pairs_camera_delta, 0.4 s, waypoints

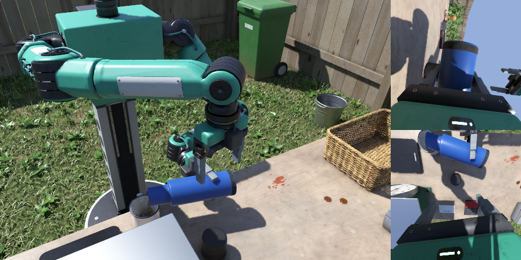R 53 81 670, 0 82 57, 77 -37 53, 99. L 52 169 896, 54 51 -67, 0 -79 -61, 73. Camera 1647, 0 -82 -57

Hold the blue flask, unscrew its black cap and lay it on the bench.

R: position x=+0 y=+0 z=+0 | L: position x=-2 y=-5 z=-3 rotation rx=+0.2 ry=+0.9 rz=-1.3 grip=-10
